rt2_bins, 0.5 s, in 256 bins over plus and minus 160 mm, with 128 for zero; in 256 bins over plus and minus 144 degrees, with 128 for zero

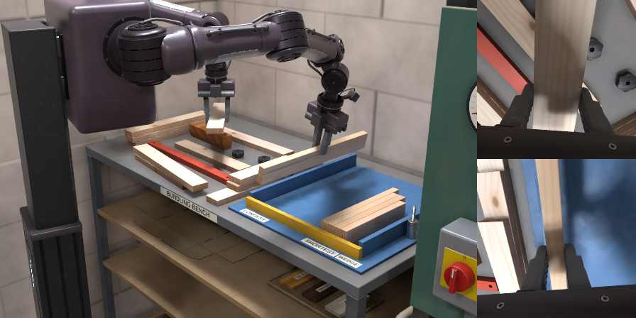R 613 -40 125, -5 20 -98, 24 -95 -21, 19. L 460 295 144, 0 0 -100, 87 -49 0, 49. Base. Camera -282 -1319 685, 42 83 -36, 89 -45 -1

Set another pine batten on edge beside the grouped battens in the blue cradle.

0 126 127 82 130 129 128 226 128 126 128 128 127 127 163 128 128 128
